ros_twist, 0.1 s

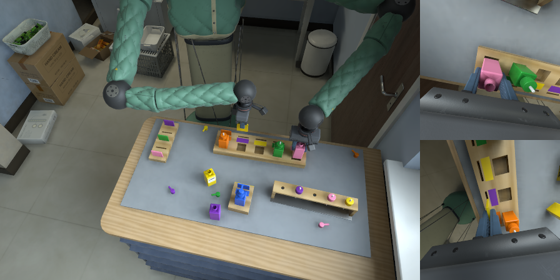R 572 175 140, 0 0 -100, 98 -20 0, 4. L 672 413 104, 0 0 -100, -19 -98 0, 39. Base. Camera 1351 106 1159, -56 -6 -82, -3 100 -5

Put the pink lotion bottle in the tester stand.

right_twist: {linear: {x: 0.000, y: 0.000, z: 0.000}, angular: {x: 0.00, y: 0.00, z: 0.00}}
right_gripper: {position: 0.000}
left_twist: {linear: {x: 0.000, y: 0.000, z: 0.000}, angular: {x: 0.00, y: 0.00, z: 0.00}}
left_gripper: {position: 0.035}
cmd_vel: {linear: {x: 0.000, y: 0.000}, angular: {z: 0.00}}
